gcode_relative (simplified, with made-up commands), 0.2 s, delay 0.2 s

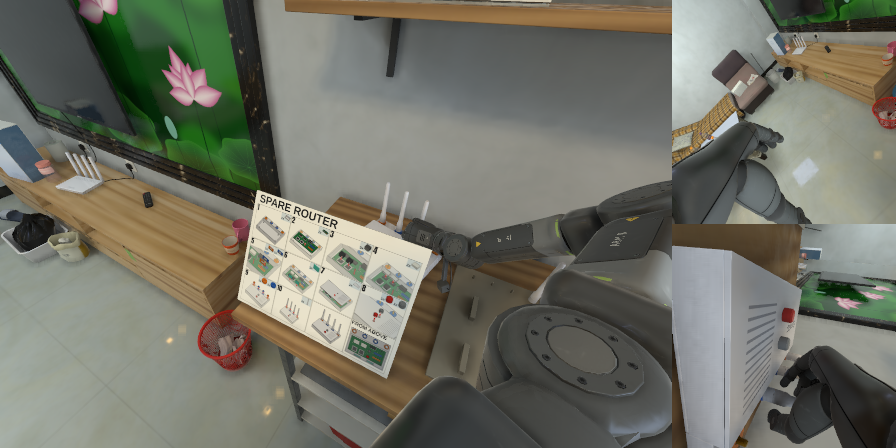R 374 -642 63, 41 -72 -56, 87 49 1, 19, tips 15 23 124, 15 71 125, 7 44 74, -10 40 66, -21 39 59. L 295 417 426, 0 0 -100, -98 -17 0, 96, tips 15 12 123, 21 -106 124, 4 -106 125, -13 -107 122, -28 -104 102. Base. Head -39 40. Camera 65 -54 639, 58 -48 -66, -63 -77 1

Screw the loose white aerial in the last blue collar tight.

T1 G91 G1 X0.3 Y-0.1 Z-0.2 A0.0 B0.0 C0.0 S14.0
T1 M100 (thumb) -0.1 1.5 0.0
T1 M100 (index) 0.0 -2.0 0.0
T2 G91 G1 X0.4 Y0.0 Z-0.1
